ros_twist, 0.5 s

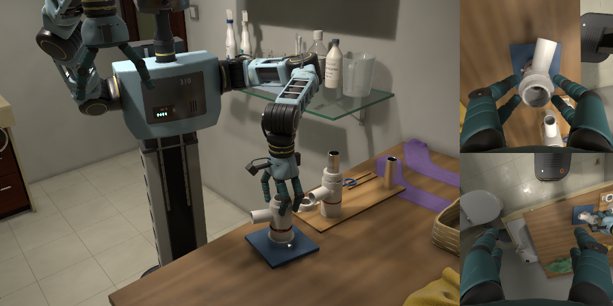R 504 -200 467, 0 0 -100, 0 100 0, 112, tips 19 -66 131, 19 66 131, -19 66 131, -19 -66 131. L 560 138 133, 0 0 -100, -100 -5 0, 50, tips 19 33 131, 19 -33 131, -19 -33 131, -19 33 131. Base. Camera 1313 -256 680, -85 30 -43, 36 93 -6

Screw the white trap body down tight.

right_twist: {linear: {x: 0.000, y: 0.000, z: 0.000}, angular: {x: 0.00, y: 0.00, z: 0.00}}
right_gripper: {position: 0.112}
right_thumb: {thumb_x: 0.000, thumb_y: 0.000, thumb_z: 0.000}
right_index: {index_x: 0.000, index_y: 0.000, index_z: 0.000}
right_middle: {middle_x: 0.000, middle_y: 0.000, middle_z: 0.000}
right_ring: {ring_x: 0.000, ring_y: 0.000, ring_z: 0.000}
left_twist: {linear: {x: 0.001, y: 0.001, z: 0.000}, angular: {x: 0.00, y: 0.00, z: 2.16}}
left_gripper: {position: 0.051}
left_thumb: {thumb_x: -0.002, thumb_y: 0.002, thumb_z: 0.000}
left_index: {index_x: 0.000, index_y: 0.000, index_z: 0.000}
left_middle: {middle_x: 0.000, middle_y: 0.000, middle_z: 0.000}
left_ring: {ring_x: 0.000, ring_y: 0.000, ring_z: 0.000}
cmd_vel: {linear: {x: 0.000, y: 0.000}, angular: {z: 0.000}}
